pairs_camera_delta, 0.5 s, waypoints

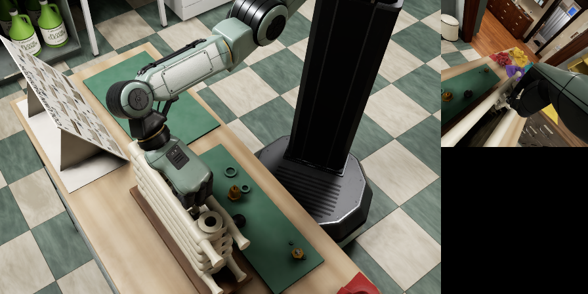R -61 103 1008, 0 62 79, 78 50 -39, 0, tips 19 49 144, 22 67 147, 8 52 81, -14 49 73. Base. Camera 1126, 0 -61 -79

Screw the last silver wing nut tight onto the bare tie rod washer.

position x=+3 y=+1 z=+2 rotation rx=+0.4 ry=+0.0 rz=+0.0 thumb thumb_x=+1 thumb_y=+2 thumb_z=+0 index index_x=+1 index_y=-4 index_z=-1 middle middle_x=+0 middle_y=+1 middle_z=-7 ring ring_x=+0 ring_y=+2 ring_z=-6
